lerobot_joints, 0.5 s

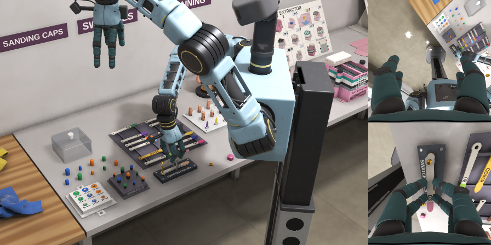R joints 84 49 -117 122 -100 68 -54, 307 -162 72, -19 1 -98, 61 -78 -12, 7, tips 19 -11 131, 19 12 131, -19 12 131, -19 -11 131. L joints 154 6 -139 47 -23 115 -64, 454 141 624, 0 0 -100, 0 -100 0, 112, tips 19 66 131, 19 -66 131, -19 -66 131, -19 66 131. Torso joints 771. Base. Camera 187 1280 1168, 5 -84 -55, -100 -8 3
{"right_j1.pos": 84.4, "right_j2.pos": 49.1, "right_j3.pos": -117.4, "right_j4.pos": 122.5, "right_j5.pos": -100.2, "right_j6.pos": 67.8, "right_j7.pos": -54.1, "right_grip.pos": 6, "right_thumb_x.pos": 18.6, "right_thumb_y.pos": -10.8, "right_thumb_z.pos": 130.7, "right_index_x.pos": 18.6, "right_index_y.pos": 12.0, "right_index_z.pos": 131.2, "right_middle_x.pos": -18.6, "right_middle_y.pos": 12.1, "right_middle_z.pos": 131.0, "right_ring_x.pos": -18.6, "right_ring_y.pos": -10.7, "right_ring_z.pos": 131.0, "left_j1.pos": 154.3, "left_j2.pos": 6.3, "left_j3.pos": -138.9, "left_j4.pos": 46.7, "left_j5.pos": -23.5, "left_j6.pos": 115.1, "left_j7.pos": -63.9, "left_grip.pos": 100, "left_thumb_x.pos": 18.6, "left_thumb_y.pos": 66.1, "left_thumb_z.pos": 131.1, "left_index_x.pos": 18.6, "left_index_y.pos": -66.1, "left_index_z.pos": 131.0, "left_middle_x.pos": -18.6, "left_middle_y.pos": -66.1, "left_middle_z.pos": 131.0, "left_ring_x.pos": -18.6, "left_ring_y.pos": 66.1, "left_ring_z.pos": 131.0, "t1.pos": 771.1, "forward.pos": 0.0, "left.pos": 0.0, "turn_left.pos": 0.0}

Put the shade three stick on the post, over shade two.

{"right_j1.pos": 79.0, "right_j2.pos": 47.7, "right_j3.pos": -122.5, "right_j4.pos": 124.8, "right_j5.pos": -122.2, "right_j6.pos": 63.2, "right_j7.pos": -43.1, "right_grip.pos": 0, "right_thumb_x.pos": 18.6, "right_thumb_y.pos": -1.1, "right_thumb_z.pos": 126.6, "right_index_x.pos": 18.6, "right_index_y.pos": -4.6, "right_index_z.pos": 123.8, "right_middle_x.pos": -18.6, "right_middle_y.pos": -3.2, "right_middle_z.pos": 123.9, "right_ring_x.pos": -18.6, "right_ring_y.pos": 4.4, "right_ring_z.pos": 123.9, "left_j1.pos": 154.2, "left_j2.pos": 6.3, "left_j3.pos": -138.9, "left_j4.pos": 46.6, "left_j5.pos": -23.5, "left_j6.pos": 115.1, "left_j7.pos": -63.9, "left_grip.pos": 100, "left_thumb_x.pos": 18.6, "left_thumb_y.pos": 66.1, "left_thumb_z.pos": 131.1, "left_index_x.pos": 18.6, "left_index_y.pos": -66.1, "left_index_z.pos": 131.0, "left_middle_x.pos": -18.6, "left_middle_y.pos": -66.1, "left_middle_z.pos": 131.0, "left_ring_x.pos": -18.6, "left_ring_y.pos": 66.1, "left_ring_z.pos": 131.0, "t1.pos": 771.1, "forward.pos": -0.1, "left.pos": 0.0, "turn_left.pos": 0.0}
